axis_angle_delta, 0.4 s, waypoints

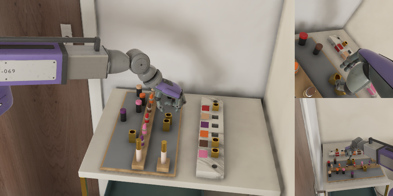R 559 461 893, 1 0 -100, 85 52 1, 32, tips 15 24 122, 24 71 123, 6 71 123, -8 31 78, -18 32 70. Base. Camera 874 -530 1619, -31 77 -55, 93 37 0

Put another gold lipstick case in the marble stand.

position: -0.1 -0.2 0.0; rotation: -0.47 0.85 0.23 0.5; gripper: 3.2; thumb: 0.0 -0.1 0.0; index: 0.0 0.0 0.0; middle: 0.0 0.0 0.0; ring: 0.0 0.0 0.0; little: 0.0 0.0 0.1
base: 0.0 0.0 0.0
